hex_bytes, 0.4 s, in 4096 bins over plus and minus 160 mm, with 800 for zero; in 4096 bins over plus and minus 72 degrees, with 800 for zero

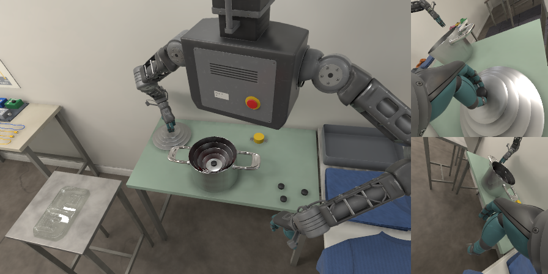R 175 957 418, 10 99 -14, -54 17 82, 79, tips 15 0 124, 21 93 125, 4 94 126, -12 94 122. L -340 1102 1180, 1 100 -1, -45 2 89, 23, tips 14 -26 124, 23 -65 125, 6 -64 124, -11 -43 56. Base. Camera 1171, -8 71 70, 99 11 0

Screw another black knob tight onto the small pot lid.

8008008008008008002E88008008008008008008008008008008008008058187E97FD803829E6E7E8921868812778829802778832800800800800800800
